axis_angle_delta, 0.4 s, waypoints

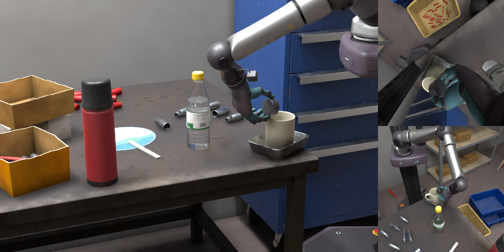R 408 221 150, -77 -56 -31, 25 18 -95, 42, tips 15 19 124, 21 77 126, 4 75 125, -13 69 122, -27 71 110. Camera 593 1969 737, 2 -94 -35, -100 -2 -1

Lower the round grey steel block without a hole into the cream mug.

position: -0.1 -0.1 -2.0; gripper: 2.8; thumb: 0.0 0.4 0.0; index: -0.1 -0.5 -0.1; middle: 0.0 -0.4 -0.1; little: 0.0 0.0 0.0
